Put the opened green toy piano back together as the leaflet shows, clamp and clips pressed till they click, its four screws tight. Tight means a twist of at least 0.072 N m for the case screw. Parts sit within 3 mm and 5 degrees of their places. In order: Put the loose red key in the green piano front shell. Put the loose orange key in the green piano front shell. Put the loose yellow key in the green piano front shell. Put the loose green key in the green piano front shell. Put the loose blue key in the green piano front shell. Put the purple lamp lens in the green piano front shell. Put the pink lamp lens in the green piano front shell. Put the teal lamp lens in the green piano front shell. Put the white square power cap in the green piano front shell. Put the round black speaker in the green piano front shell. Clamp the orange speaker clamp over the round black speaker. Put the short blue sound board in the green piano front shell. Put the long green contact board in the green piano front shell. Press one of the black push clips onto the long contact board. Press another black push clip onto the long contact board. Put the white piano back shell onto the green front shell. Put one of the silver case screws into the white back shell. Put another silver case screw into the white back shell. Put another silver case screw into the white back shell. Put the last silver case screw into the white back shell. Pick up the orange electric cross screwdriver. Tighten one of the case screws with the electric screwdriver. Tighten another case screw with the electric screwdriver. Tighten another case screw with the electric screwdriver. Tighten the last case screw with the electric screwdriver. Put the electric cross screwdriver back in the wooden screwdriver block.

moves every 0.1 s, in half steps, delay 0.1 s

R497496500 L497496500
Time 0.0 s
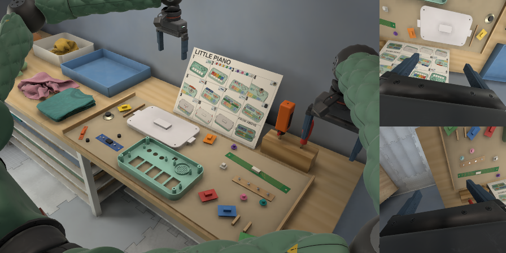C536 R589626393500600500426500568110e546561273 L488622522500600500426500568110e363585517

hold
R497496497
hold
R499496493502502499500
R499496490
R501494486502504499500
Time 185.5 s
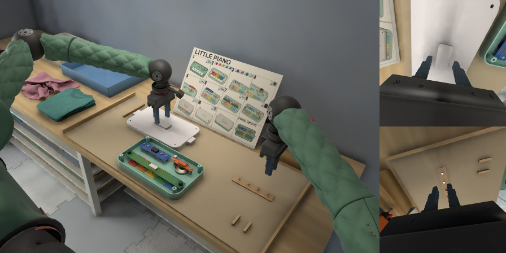C536 R567672419500600500437500423022e575617292 L477689510500600500437500422051e353615526

L497522500
L497516500
hold
L499500498
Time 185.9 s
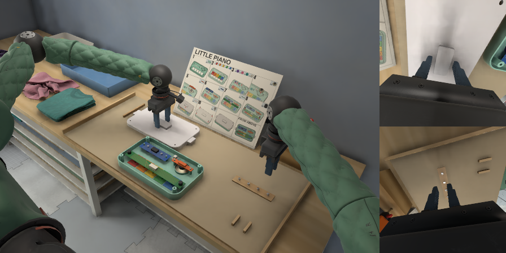C536 R567672419500600500437500423022e575617292 L477694510500600500437500422051e353617527

L499496498500500500460
L497498500500500500460
L497498500500500500460
L497498500502500499490
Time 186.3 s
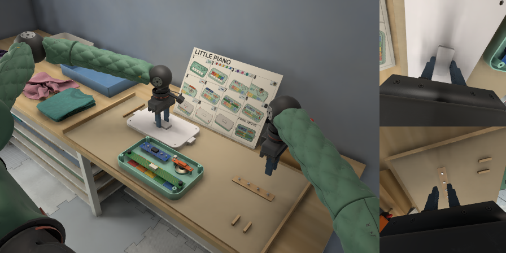C536 R567672419500600500437500423022e575617292 L477694510500600500437500422035e353618527

L497498500502500499490
L498498501500500500490
hold
L499498498
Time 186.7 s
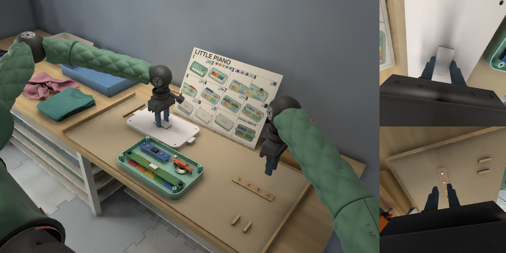C536 R567672419500600500437500423022e575617292 L477694510500600500437500422035e353618527

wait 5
L497484500
L497466500
L499444496e507478496
L498430489e506470495
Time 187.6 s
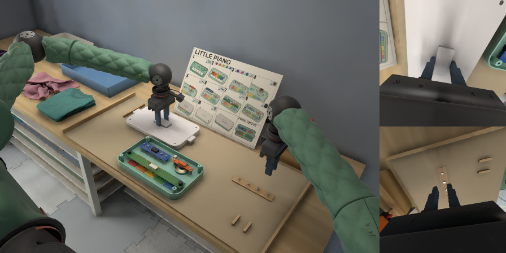C536 R567672419500600500437500423022e575617292 L477691510500600500437500422035e353617527

L500434466e512474495
L499446440e517478496
L500470418e524486498
L501488404e533490498
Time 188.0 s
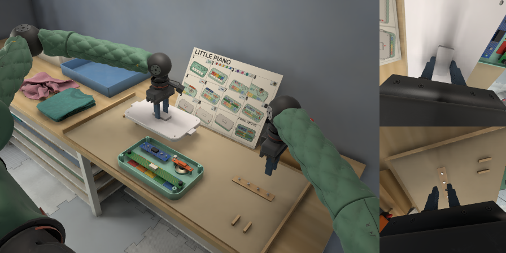C536 R567672419500600500437500423022e575617292 L477678503500600500437500422035e353610525

L500498397e538494499
L500498397e547494496
L499496398e549492495
L499496395e553490494
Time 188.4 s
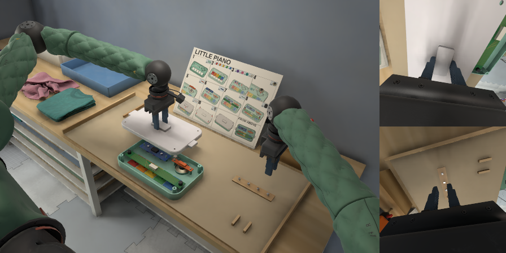C536 R567672419500600500437500423022e575617292 L478677482500600501437500422035e360607524

L499496398e554492493
L500498399e559492492
L501500415e554498493
L499504432e547500494
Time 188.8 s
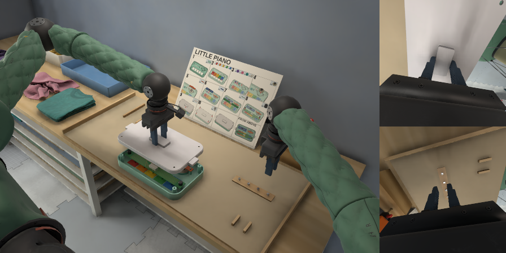C536 R567672419500600500437500423022e575618292 L478677459500600501437500422035e371603522

L497514460e531508497
L496518483e518514500
L496512495e510514502
hold
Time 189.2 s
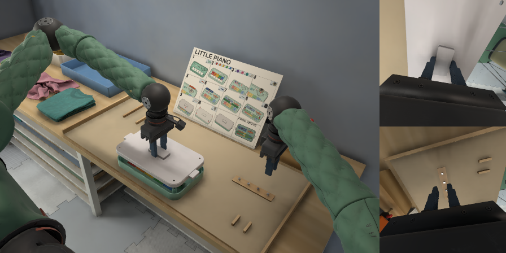C536 R567672419500600500437500423022e575618293 L478680449500600500437500422035e377603521

hold
hold
hold
hold
hold
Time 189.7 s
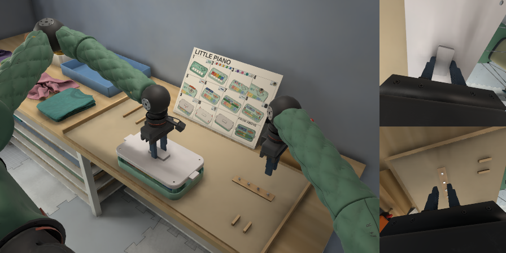C536 R567672419500600500437500423022e575617293 L478681449500600500437500422035e378603521

L498502501
L498510501
L497514500
L497512500
L497512500
